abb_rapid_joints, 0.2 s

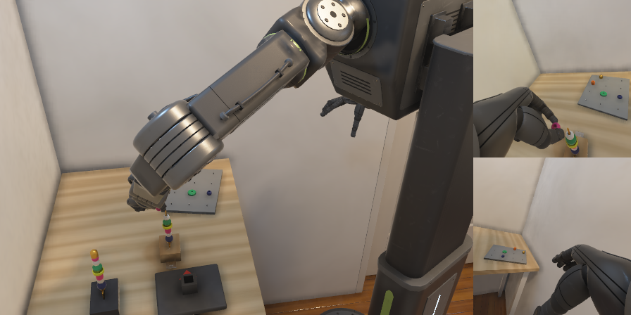R joints -46 14 4 131 60 -38 -32, 279 -142 206, 19 47 -86, 91 25 34, 81, tips 13 -10 103, 18 89 104, 3 90 105, -11 90 102, -24 88 86. L joints -50 75 1 106 22 -4 76, 336 398 161, 8 -40 -91, -98 -19 0, 3, tips 13 -28 105, 13 -50 105, 6 -37 56, -8 -36 50, -18 -34 45. Torso joints 902. Base. Camera -451 785 882, 65 -51 -57, -62 -78 -1
T_ROB_R: MoveAbsJ [-46.1,13.7,4.0,130.9,60.5,-37.7,-31.8], vmax, fine, tool0;
T_ROB_R: g_MoveTo 80.6;
T_ROB_R: Set_thumb [12.6,-10.4,103.3];
T_ROB_R: Set_index [17.7,89.0,104.3];
T_ROB_R: Set_middle [3.3,89.6,105.3];
T_ROB_R: Set_ring [-10.5,89.9,102.2];
T_ROB_R: Set_little [-23.6,87.9,85.7];
T_ROB_L: MoveAbsJ [-50.5,75.0,0.8,105.5,22.4,-4.0,76.4], vmax, fine, tool0;
T_ROB_L: g_MoveTo 2.9;
T_ROB_L: Set_thumb [13.4,-27.9,104.6];
T_ROB_L: Set_index [13.1,-50.2,104.9];
T_ROB_L: Set_middle [5.8,-36.6,56.2];
T_ROB_L: Set_ring [-8.1,-35.6,49.5];
T_ROB_L: Set_little [-18.2,-34.0,45.2];
Set_torso [902.4];
Set_base [0.0,0.0,0.0];

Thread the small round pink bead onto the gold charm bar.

T_ROB_R: MoveAbsJ [-46.0,13.7,4.0,130.9,60.4,-37.7,-31.7], vmax, fine, tool0;
T_ROB_R: Set_thumb [12.5,-10.3,103.3];
T_ROB_L: MoveAbsJ [-48.3,73.5,-0.7,107.4,21.7,-6.6,75.7], vmax, fine, tool0;
T_ROB_L: g_MoveTo 0.0;
T_ROB_L: Set_thumb [14.2,-33.8,103.1];
T_ROB_L: Set_index [13.4,-44.4,103.1];
T_ROB_L: Set_middle [5.7,-36.6,56.8];
T_ROB_L: Set_ring [-8.2,-35.2,49.8];
T_ROB_L: Set_little [-18.0,-33.5,45.7];
Set_base [-0.2,0.0,0.0];
